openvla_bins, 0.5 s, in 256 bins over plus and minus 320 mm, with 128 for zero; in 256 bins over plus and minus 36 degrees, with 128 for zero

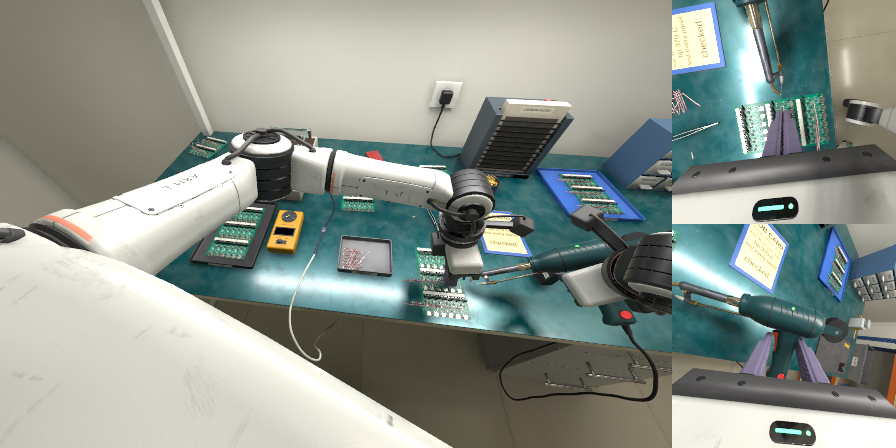R 469 100 441, 54 22 81, 80 -44 -41, 43. L 257 124 544, 25 64 73, -11 76 -64, 1. Base. Head 27 50. Camera 520, 0 -64 -76

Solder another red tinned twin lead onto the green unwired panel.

128 128 128 127 128 128 82 128 128 128 128 127 129 10 128 128 128 128 128
